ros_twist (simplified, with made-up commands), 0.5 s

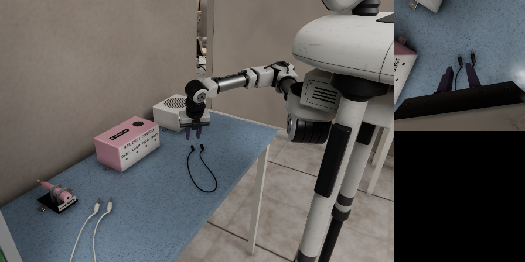R 670 22 74, 24 -17 -95, -60 -80 0, 30. Base. Camera -17 759 648, 59 -65 -48, -74 -67 0

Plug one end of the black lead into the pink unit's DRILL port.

twist: {linear: {x: 0.010, y: -0.011, z: -0.093}, angular: {x: 0.00, y: 0.00, z: 0.00}}
gripper: {position: 0.030}
cmd_vel: {linear: {x: 0.000, y: 0.000}, angular: {z: 0.000}}
